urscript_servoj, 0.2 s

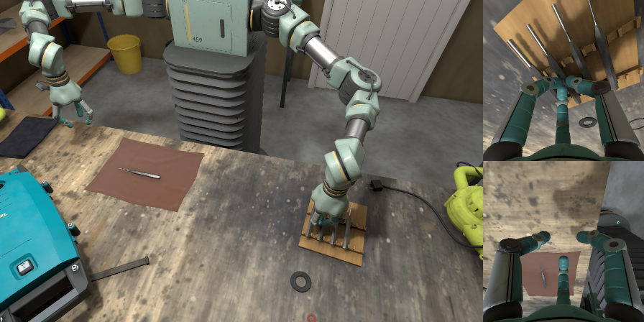R joints 97 67 -104 113 -121 98 44, 429 -363 112, 0 0 -100, -88 48 0, 48, tips 0 -32 147, 28 16 146, -28 16 146. L joints 69 56 -72 68 -134 104 64, 537 485 36, 0 0 -100, 6 100 0, 6, tips 0 13 147, 8 -6 146, -7 -6 146. Torso joints 311. Base. Camera 1035 388 787, -64 -18 -74, -28 96 1
servoj([1.6891, 1.1624, -1.8082, 1.9695, -2.1054, 1.7178, 0.7729]) # right
rq_move(168) # right
set_thumb([0.000, -0.032, 0.147]) # right
set_index([0.028, 0.016, 0.146]) # right
set_middle([-0.028, 0.016, 0.146]) # right
servoj([1.1959, 0.9774, -1.2493, 1.1788, -2.3313, 1.8079, 1.1185]) # left
rq_move(245) # left
set_thumb([0.000, 0.013, 0.147]) # left
set_index([0.008, -0.006, 0.146]) # left
set_middle([-0.007, -0.006, 0.146]) # left
set_torso([0.311])
set_base([0.000, 0.000, 0.0000])

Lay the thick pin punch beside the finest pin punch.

rq_move(167) # right
set_thumb([0.000, -0.033, 0.147]) # right
servoj([1.2266, 0.9909, -1.2571, 1.2204, -2.3394, 1.8446, 1.1259]) # left
rq_move(255) # left
set_thumb([0.000, 0.006, 0.144]) # left
set_index([0.003, -0.001, 0.143]) # left
set_middle([-0.002, -0.001, 0.143]) # left
